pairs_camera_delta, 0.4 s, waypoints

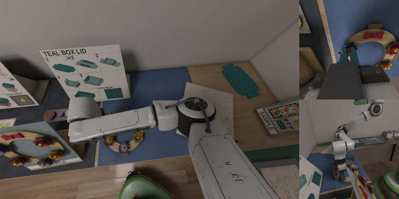R -217 126 529, 0 41 91, 96 -25 11, 12. Base. Head 29 66. Camera 576, 0 -41 -91

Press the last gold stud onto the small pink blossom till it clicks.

position x=+0 y=+1 z=+2 rotation rx=+0.0 ry=+0.1 rz=+0.0 grip=+15 | base forward=+0 left=+0 turn_left=+0.0
